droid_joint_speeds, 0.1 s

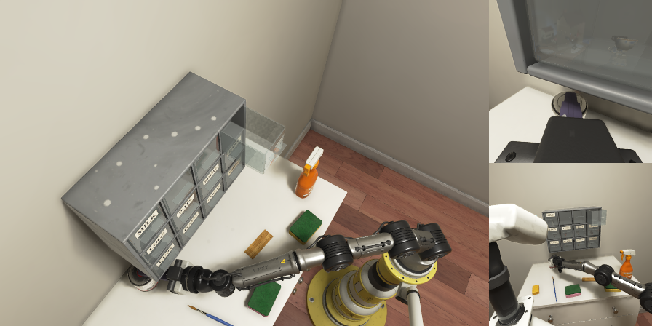R joints -43 52 23 29 -80 24 87, 673 492 94, 91 30 -29, 31 -95 0, 0. Camera 310 578 1090, 25 -45 -85, -87 -50 1

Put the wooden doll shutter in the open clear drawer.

[-0.07, -0.86, 1.02, 0.10, -0.57, 0.04, 0.64, 0.50]
